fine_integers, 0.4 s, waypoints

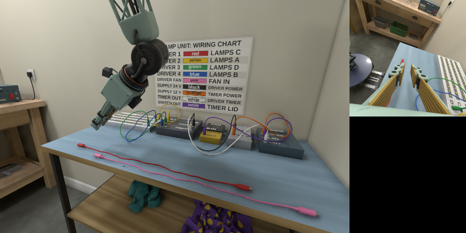R 615 -160 957, 6 73 -68, 98 8 18, 23. Camera 185 -648 1155, 89 36 -29, 38 -92 0
61493,-16022,95744,-16258,-19169,-8993,2330

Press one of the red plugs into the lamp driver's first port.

59196,-14899,89622,-17268,-16860,-7907,2331
